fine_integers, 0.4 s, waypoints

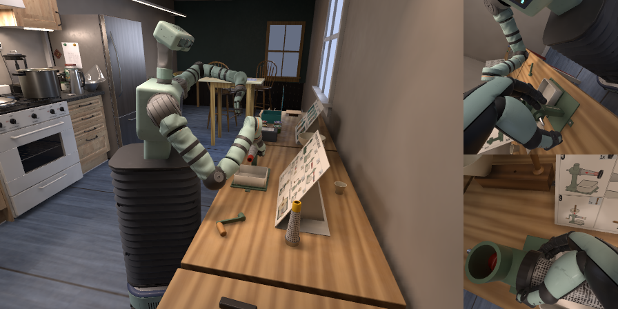R 443 -17 152, -21 82 -54, 72 -24 -65, 54, tips 14 5 105, 20 73 105, 6 72 106. L 405 239 271, 22 -9 -97, 39 92 0, 45, tips 13 -10 104, 20 -68 106, 6 -68 105. Base. Camera 186 -1186 598, 11 92 -37, 99 -11 2
44301,-1731,15224,-19134,-9791,-2599,5426,1350,549,10453,1990,7273,10527,553,7197,10562,40508,23919,27134,5762,28514,-663,4465,1251,-1043,10431,1983,-6759,10552,552,-6778,10512,0,0,0

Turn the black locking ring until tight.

44297,-1719,15032,-15838,-4121,3121,3778,1453,3773,9849,1894,5616,10373,474,5533,10176,40450,23903,27122,5769,28525,-660,4510,1234,-964,10429,1981,-6764,10550,550,-6780,10508,-8,2,-1
